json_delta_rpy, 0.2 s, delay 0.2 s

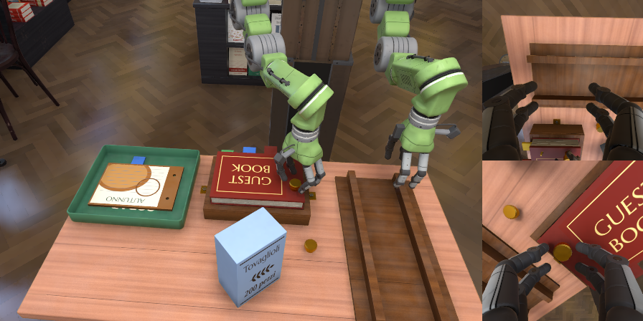R 463 -45 944, 0 0 -100, -65 -76 0, 41, tips 18 -28 146, 18 28 146, -18 28 146, -18 -28 146. L 435 204 984, 0 -1 -100, 100 4 -1, 79, tips 18 48 146, 18 -48 146, -18 -48 147, -18 48 146. Base. Camera 1095 -113 1609, -71 -9 -69, -12 99 0

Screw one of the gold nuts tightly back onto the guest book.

{"right": {"position": {"x": -2.8, "y": -4.7, "z": -2.6}, "rotation": {"roll": 0.0, "pitch": 0.0, "yaw": 24.9}}}
